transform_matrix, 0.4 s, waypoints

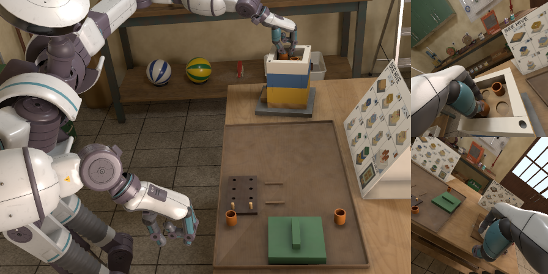R 396 -499 281, -1 0 -100, 99 -13 -1, 21, tips 21 29 153, 23 86 155, 9 55 93. L 819 489 221, 10 -1 -99, -99 -7 -10, 0, tips 22 -47 153, 25 -71 155, 9 -56 79. Base. Camera 516 -1236 1054, -3 82 -57, 99 -4 -10
right matrix: 0.127 0.992 -0.008 0.396 0.992 -0.127 -0.004 -0.499 -0.005 -0.008 -1.000 0.281; gripper: 0.021; thumb: 0.021 0.029 0.153; index: 0.023 0.086 0.155; middle: 0.009 0.055 0.093
left matrix: 0.073 -0.992 0.103 0.819 -0.997 -0.074 -0.006 0.489 0.014 -0.102 -0.995 0.221; gripper: 0.000; thumb: 0.022 -0.047 0.153; index: 0.025 -0.071 0.155; middle: 0.009 -0.056 0.079
base: 0.000 0.000 0.000

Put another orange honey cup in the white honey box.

left matrix: 0.073 -0.992 0.103 0.819 -0.997 -0.074 -0.006 0.489 0.014 -0.103 -0.995 0.227; gripper: 0.001; thumb: 0.022 -0.044 0.153; index: 0.025 -0.072 0.155
